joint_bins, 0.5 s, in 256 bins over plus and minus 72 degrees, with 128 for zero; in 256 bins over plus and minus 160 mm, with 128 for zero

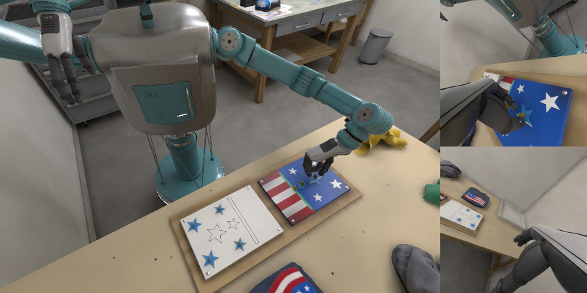R joints 144 40 -73 129 105 -104 91, 359 -130 354, 0 0 -100, 100 0 0, 96, tips 15 -12 123, 21 106 124, 4 106 125. L joints 45 63 -14 77 96 -99 -96, 479 468 49, 17 7 -98, 7 99 9, 10, tips 15 -29 125, 15 -64 125, 6 -44 72. Torso joints 209. Camera 826 137 615, -66 6 -75, 12 99 -2

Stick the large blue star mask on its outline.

128 128 128 128 128 128 128 255 128 128 128 128 128 128 128 128 128 131 129 128 129 129 125 131 26 128 128 128 128 128 128 128 129 130 128
